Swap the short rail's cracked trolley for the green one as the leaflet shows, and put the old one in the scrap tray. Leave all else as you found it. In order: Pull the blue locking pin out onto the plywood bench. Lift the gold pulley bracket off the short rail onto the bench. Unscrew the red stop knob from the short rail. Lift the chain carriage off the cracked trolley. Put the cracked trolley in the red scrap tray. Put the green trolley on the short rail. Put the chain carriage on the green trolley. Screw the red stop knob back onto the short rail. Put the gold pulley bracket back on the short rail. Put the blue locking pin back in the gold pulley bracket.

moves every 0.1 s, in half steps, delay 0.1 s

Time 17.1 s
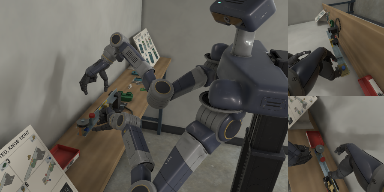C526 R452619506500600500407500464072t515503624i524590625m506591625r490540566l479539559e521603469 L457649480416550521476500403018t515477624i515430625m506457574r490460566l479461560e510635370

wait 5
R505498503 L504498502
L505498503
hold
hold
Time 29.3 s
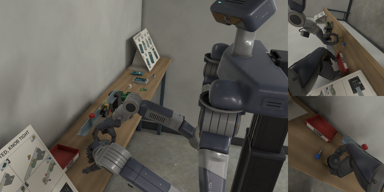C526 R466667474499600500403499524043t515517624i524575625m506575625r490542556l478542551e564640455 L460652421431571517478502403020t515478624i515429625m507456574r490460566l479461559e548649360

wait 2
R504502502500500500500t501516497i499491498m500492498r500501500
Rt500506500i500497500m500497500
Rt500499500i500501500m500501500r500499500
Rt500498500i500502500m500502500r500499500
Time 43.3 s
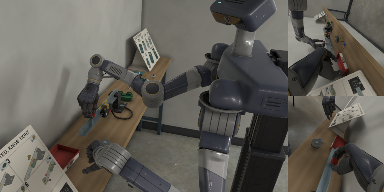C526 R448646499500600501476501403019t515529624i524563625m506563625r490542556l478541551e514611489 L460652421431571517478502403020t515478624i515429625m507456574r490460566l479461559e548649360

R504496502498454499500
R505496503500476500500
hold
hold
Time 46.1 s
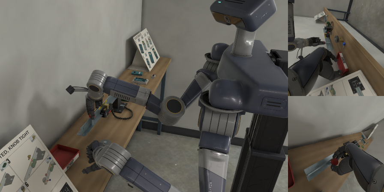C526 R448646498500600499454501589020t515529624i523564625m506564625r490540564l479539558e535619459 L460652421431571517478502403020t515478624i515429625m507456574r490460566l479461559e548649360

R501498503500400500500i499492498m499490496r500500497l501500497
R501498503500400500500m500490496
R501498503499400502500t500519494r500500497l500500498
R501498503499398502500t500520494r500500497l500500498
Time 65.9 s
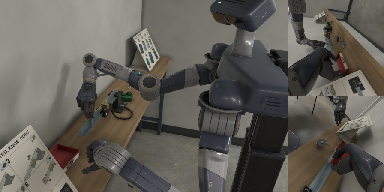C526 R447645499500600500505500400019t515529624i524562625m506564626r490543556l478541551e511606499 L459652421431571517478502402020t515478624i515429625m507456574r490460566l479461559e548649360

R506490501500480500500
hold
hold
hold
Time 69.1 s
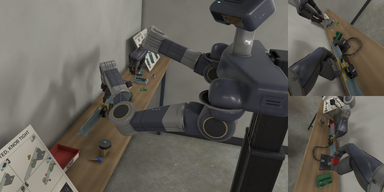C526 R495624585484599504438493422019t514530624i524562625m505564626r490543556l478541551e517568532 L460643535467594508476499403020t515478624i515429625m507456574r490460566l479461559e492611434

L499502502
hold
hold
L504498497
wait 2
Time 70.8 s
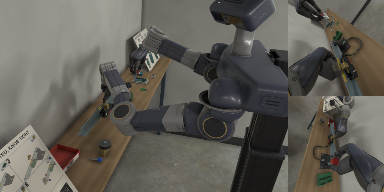C526 R495624585484599504438493422019t515529624i524562625m505563625r490543556l478541551e517568532 L460645535466594508476500403020t515478624i515429625m507456574r490460566l479461559e492611434

L502532496
L504530497
L504522497
L504514497
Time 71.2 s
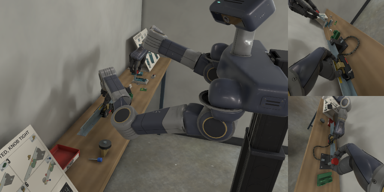C526 R495624585484599504438493422019t515529624i524562625m505563625r490543556l478541551e516568532 L460652535467594509475500403020t515478624i515429625m507456574r490460566l479461559e493615434

L502504496
L502500496
Lt500495500i500505500
Lt500494500
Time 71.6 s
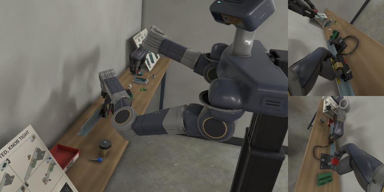C526 R495624585484599504438493422019t515529624i524562625m505563625r490543556l478541551e517568532 L460653535467594509475500403019t515477624i515430626m507456574r490460566l479461559e493615434

Li500506500
Lt500495500i500506500
Lt500496500i501506500
Lt500496500i501506500
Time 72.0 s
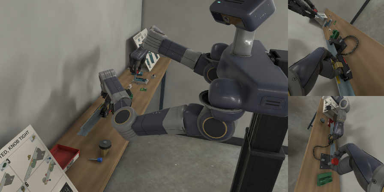C526 R495624585484599504438493422019t515529624i524562625m505563625r490543556l478541551e517568532 L460652535467594509475500403010t515471625i515436626m507456574r490460566l479461559e493615434

Rt501520494m500490496 Lt500497499i501504499
Lt500492498i501509497m500500498r500500498l500500499
Lt501486496i502514495m500500497r500500497l500500497
Lt501486495i502514495m500500497
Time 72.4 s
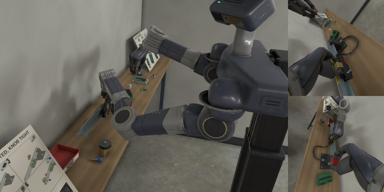C526 R495624585484599504438493422019t515529624i524562625m505563625r490543556l478541551e517568532 L460652535467594509475500403008t515470625i515438625m507456573r490460564l479461558e493615434

Lt501484495i502515495m500500497r500500497l501499497
Lm500500497r500500497l501499498
Lm500500497l501499498
Lm500500497r500500497l500500498
hold
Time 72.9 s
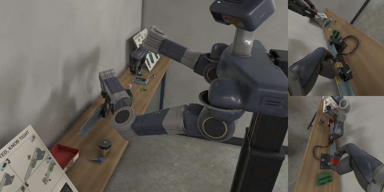C526 R495624585484599504438493422019t515529624i524562625m505563625r490543556l478541551e516568532 L460653535467594509475500403008t515470624i515438625m507456569r490460561l479460554e493616434

L502494496t502485496m500500497r500499497l500500498e496490503
L502478496
L502460496m500500497l500499498
L508454493m500500497r499499498
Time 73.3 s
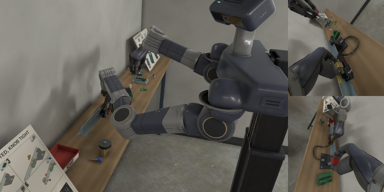C526 R495624585484599504438493422019t515529624i524562625m505563625r490543556l478541551e516568532 L460650535467594509475500403008t515470624i515438625m507456566r490459558l479460552e493614433

L518456487
Rt500520493 L541476474
L559500461m500499499r500498499l500499500
L560522460e496530457
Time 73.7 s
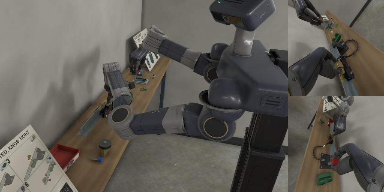C526 R495624585484599504438493422019t515529624i524562625m505563625r490543556l478541551e516568532 L466643531467594509475500403008t515470624i515438625m507456563r490458556l478459551e491612430

L548536469e501530464
L532554483e509534480
L515568492e513536489
L506578497
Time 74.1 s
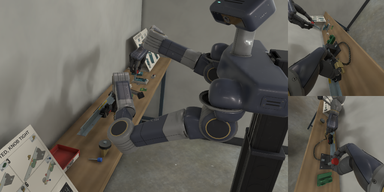C526 R495624585484599504438493422019t514529624i524562625m505564625r490543556l478541551e517568532 L475653526467594509475500403009t515470624i515438625m507455562r490457556l478458551e491620422

L502580496
L502570496
R502496496 L502556496
L502538496
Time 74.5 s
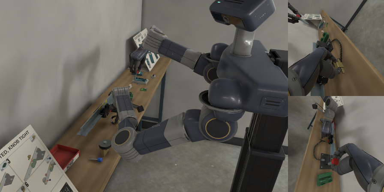C526 R495624585484599504438493422019t514529624i524562625m505564625r490543556l478541551e517568532 L475669526467594509475500403009t516470624i515438625m507455562r490457556l478458551e495628421

L502522496
L502510496
hold
hold
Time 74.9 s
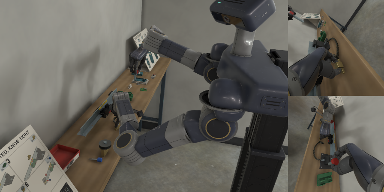C526 R495624585484599504438493422019t514529624i524562625m505564625r490543556l478541551e517568532 L475674526467594509475500403009t516470624i515439625m507455562r490457556l478458551e497631421

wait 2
Lt501489497i502511497
Lt500496499i500504499
Lt500501500i500499500
Lt500502500i500498500
Lt500503500i500497500
Lt500504500i500496500
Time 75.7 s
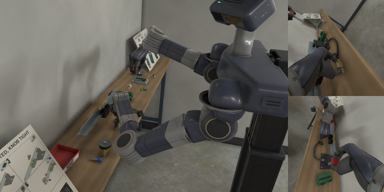C526 R495624585484599504438493422019t514529624i524562625m505564625r490543556l478541551e517568532 L475674526467594509475500403011t515472624i515437626m507455562r490457556l478458551e496631421

Lt500507500i500493500m500501505r500502504l501502503
Lm499501506l500501503
Lt500503500m499500506r500502507l500501504
Lm499500506r500500504l500501502
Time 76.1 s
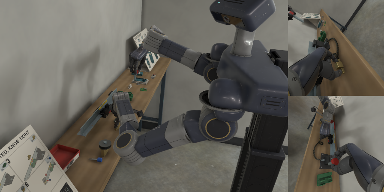C526 R495624585484599504438493422019t514529624i524562625m505564625r490543556l478541551e517568532 L475674526467594509475500403020t515478624i515430626m507456566r490459559l478459553e496631421

L503494499t500499500m500500502r500500504l501502504
L503470499m500500502r500500502
L501444498501500498500m500500502r500500502l501500504e485472503
L499434497502494496500r500500502l500500502
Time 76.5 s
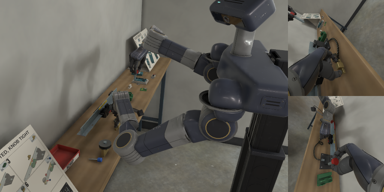C526 R495624585484599504438493422019t514529624i524562625m505564625r490543556l478541551e517568532 L475671526467594509475500403021t515478624i515429626m506456570r490459564l479461557e496630421

L501438498502486496500m500500502
Rt502520494i499490497 L502448496506478494500m500500502r500501501
L501456498506472492500
L499460497506468492500
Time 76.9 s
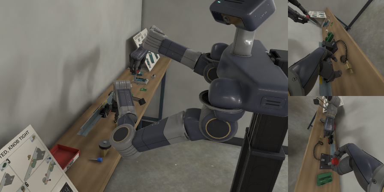C526 R495624585484599504438493422019t514529624i524562625m505564625r490543556l478541551e517568532 L475659526470595508485503401021t515478624i515429626m506456573r490459566l478461559e493625421

L501460498506466492500
L498462499507466490500
L497466501507466490500
L497474501505470491500e496488512
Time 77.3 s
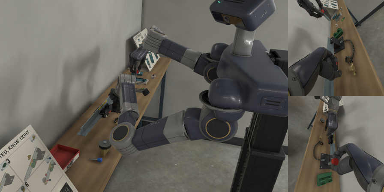C526 R495624585484599504438493422018t514529624i524562625m506563625r490543556l478541551e517568532 L474650526475597506510509401021t515478624i515429626m506456574r490460566l478461559e493624422

L495482502503476495500
L493488501502480496500
L495486502503480495500
L492486502504474493500
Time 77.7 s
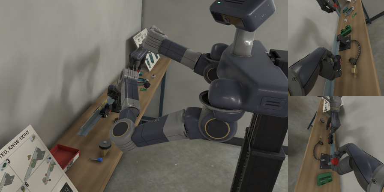C526 R495624585484599504438493422018t514529624i524562625m506563625r490543556l478541551e517568532 L473646527479598504530510405021t515478624i515429626m506456574r490460566l478461559e493622424

L488486505504470493500
L486488506503468495500
L483490507503468495500
L480492508504468493500
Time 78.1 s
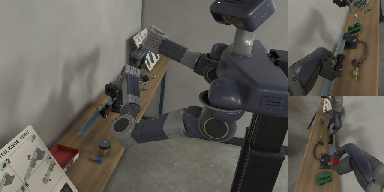C526 R495624585484599504438493422018t514529624i524562625m506563625r490543556l478541551e517568532 L471644528483599502550511414021t515478624i515429626m506456574r490460566l478461559e493620429

L480494508504466493500
L479496509502466492500
L476498510502464492500e506474535
L476498510501464494500e508472536
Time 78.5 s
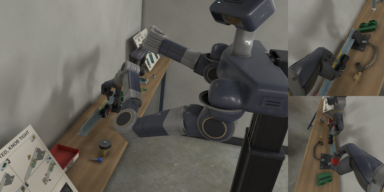C526 R495624585484599504438493422018t514529624i524562625m506563625r490543556l478541551e517568532 L466643530489599501570509430021t515478624i515429626m506456574r490460566l478461559e495617436

L476498510501464494500
L476498510502464492500
L475498509504466493500
L476500510503466495500
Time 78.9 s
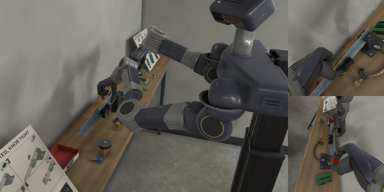C526 R495624585484599504438493422018t514529624i524562625m506563625r490543556l478541551e517568532 L460643533495600500587504452021t515478624i515429626m506456574r490460566l478461559e497612444

L479498509501468494500
Rt503520494 L486498506500478496500
L491498500501486498500
hold
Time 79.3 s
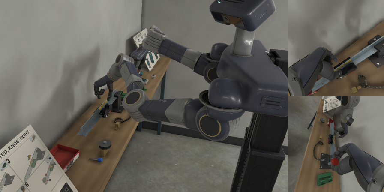C526 R495624585484599504438493422018t515529624i524562625m506563625r490543556l478541551e516568532 L456643536500600500596500472021t515478624i515429626m506456574r490460566l478461559e501607452

hold
hold
hold
L503498499
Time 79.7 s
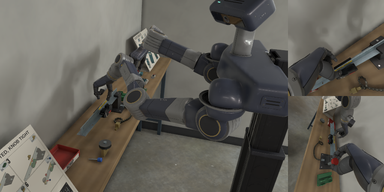C526 R495624585484599504438493422018t515529624i524562625m506563625r490543556l478541551e516568532 L455643535500600500597500475021t515478624i515429626m506456574r490460566l478461559e502606453

Lt500504501i500495501m500500505r500500501
Lt500514502i501484502m499495523r500502512l501501504
Lt500525501i502477501m498472544r498492537l501499526
Lt500529498i502476498m497449544r495461553l497476546
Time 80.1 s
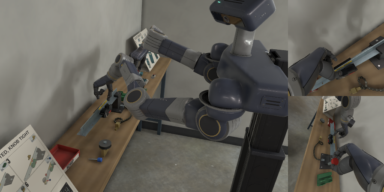C526 R495624585484599504438493422018t515529624i524562625m506563625r490543556l478541551e516568532 L455643536500600500597500475028t515483626i516422627m506457582r490461569l479462560e502606453

Lt500521496i505481496m499448526r495435541l492441539
Lt500511497i504489497m500463507r499442518l492438517
Lm501482500r502472501l497461498
Lr502489498l500484494
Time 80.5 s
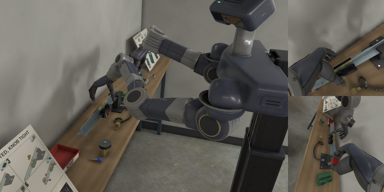C526 R495624585484599504438493422018t515529624i524562625m506563625r490543556l478541551e516568532 L455643536500600500597500475096t515511623i520396624m504401625r485404624l472412608e502606453

hold
hold
hold
hold
hold
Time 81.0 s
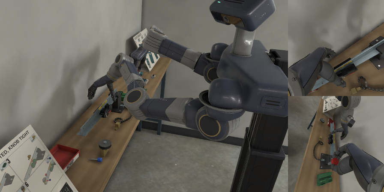C526 R495624585484599504438493422018t515529624i524562625m506563625r490543556l478541551e516568532 L455643536500600500597500475096t515512623i521395624m504394625r487393622l472397603e502606453

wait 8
Rt501519494i497490496m501491496
hold
L502504496t500489501i500510501m500506500r500506500l500505503
L502524496t500483501i500516501m500512500r500512500l500510505
L501542494t500486501m500512500r500512500l500510505
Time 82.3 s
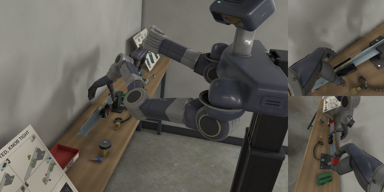C526 R495624585484599504438493422019t515529624i523562625m507563625r490543556l478541551e516568532 L455644536500600500597500475093t515506624i521401625m504397625r487397622l472400605e502606453

L501550494t500494500i500506500m500511500r500511500l500504502
L502548496t500493500i500504500m500502500l500503501
L502546496t500499500i500501500m500504500
L502538496
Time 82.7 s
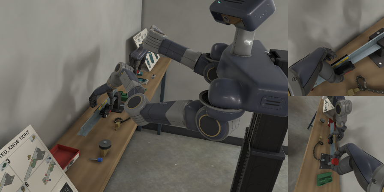C526 R495624585484599504438493422019t515529624i523562625m507563625r490543556l478541551e516568532 L455656535500600500597500475069t515493624i521412625m504408625r488410622l472408608e503612452

L503526495
L503514495
L502506496
hold
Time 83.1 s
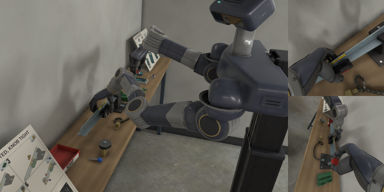C526 R495624585484599504438493422019t515529624i523562625m507563625r490543556l478541551e516568532 L455660535500600500597500475069t515495624i521411625m504411625r488410622l472409608e504614452

hold
Lt500495500i500506500m500506500r500506500l500507501
Lm500511500r500511500
Lt500495500i500506500m500505500r500505500l500506500
Lt500495500i500505500m500505500r500505500l500504500
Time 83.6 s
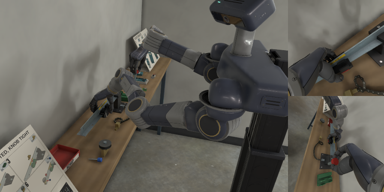C526 R495624585484599504438493422019t515529624i523562625m507563625r490543556l478541551e516568532 L455660535500600500597500475061t515492624i521416625m504416625r488416622l472415609e504614452

Lt500495500i500504500m500499500r500501500
Li500500501r500501500
Lt500491500i500504500m500503500r500501500l500504500
Lt501478497i500512499m500507499r500503500
Lt503466492i500520497m500511498r500505499
Lt503465492r500506499l500502500
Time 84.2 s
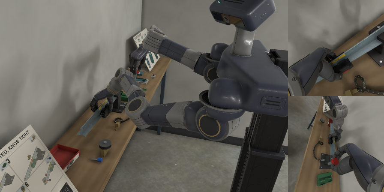C526 R495624585484599504438493422019t515529624i523562625m507563625r490543556l478541551e516568532 L455660535500600500597500475054t515487624i521419625m504418626r487418622l472421609e504614452

Li499521497m500512498
Lt501470493i499519497m500511498
Lt501474495i500516498m500509499r500504500
Lt500480497i500512499m500507499
Lt500484498i500510499m500506499r501503500
L501498489t499489499i500508499m500505499r501502500
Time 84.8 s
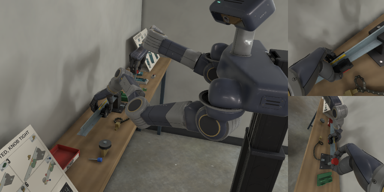C526 R495624585484599504438493422019t515529624i523562625m507563625r490543556l478541551e516568532 L455660535500600500597500475053t516487625i521419626m504419626r487419622l472421609e504614452

Rt502520493i499490497m499490496 L495498470t499490499i500507499m500504499
L490498447i500508499e472518451
L484498424t500483498i500510499m500506499e466524432
L480498410t501478497i499512499m500507499r500503499e470532420
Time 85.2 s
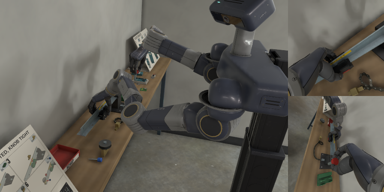C526 R495624585484599504438493422019t515529624i524562625m506563625r490543556l478541551e517568532 L453660528500600500597500475054t515488625i521419625m504419625r488419622l472421609e500617446

L480498406t501477496i499513498e475532419
L479498407e481526422
L479498407t501478496r500503500
L479498407t500480497
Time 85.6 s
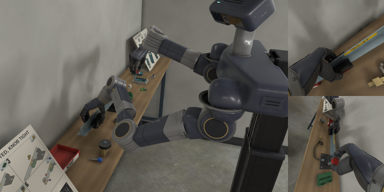C526 R495624585484599504438493422019t515529624i524562625m506563625r490543556l478541551e517568532 L448660506500600501597500475053t515487625i521420625m504419626r488419621l472421609e494625423

L479498407i500512499l501501500
L477498406t500481497i500511499
L477498406t500482497e504514429
L479498407l500501500
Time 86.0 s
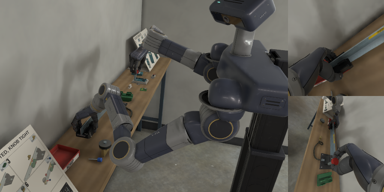C526 R495624585484599504438493422019t515529624i524562625m506564625r490543556l478541551e517568532 L443660488500600501597500475053t515487625i521420625m504419626r488419622l473421609e495630411

L480498410m500506499
L480498414
L483498425t500481498
L484498437e510502460
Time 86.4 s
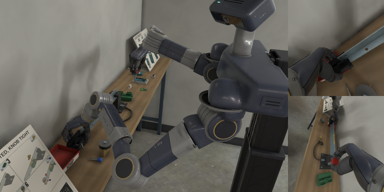C526 R495624585484599504438493422019t515529624i524562625m506563625r490543556l478541551e517568532 L438660469500600501597500475053t515488624i521420625m504420626r488420622l473422609e498634396

L483498448
L475500457500502500500
L458504468500504500500
L442506476499506502500
